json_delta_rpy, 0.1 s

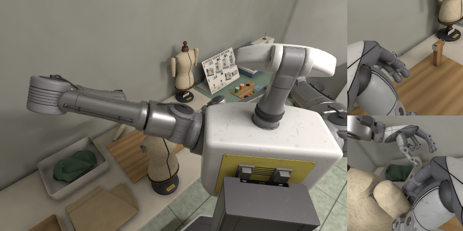R 301 258 352, -77 41 -49, 50 86 -6, 27, tips 14 25 135, 24 69 135, 7 69 135, -11 43 71. L 401 465 304, 18 -38 -91, -90 -43 0, 61, tips 12 -13 134, 25 -89 135, 7 -89 136, -11 -44 71. Base. Camera -337 182 1063, 72 12 -69, 13 -99 -3

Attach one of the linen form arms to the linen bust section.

{"right": {"rotation": {"roll": 0.0, "pitch": 0.0, "yaw": 0.3}, "grip": 0.12}, "left": {"grip": 0.59}}
